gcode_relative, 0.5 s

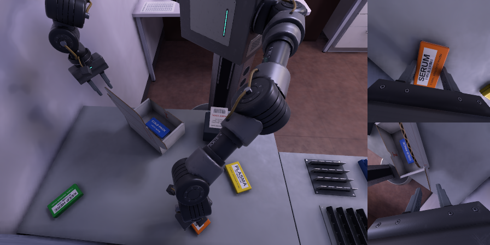R 603 -121 234, -8 11 -99, 100 -4 -9, 36. L 660 401 14, 0 0 -100, -99 12 0, 58. Base. Camera 721 458 701, -38 -43 -82, -70 71 -5

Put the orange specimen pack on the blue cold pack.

T2 G91 G1 X0.3 Y0.7 Z62.4 A0.0 B0.0 C0.0 S52.8
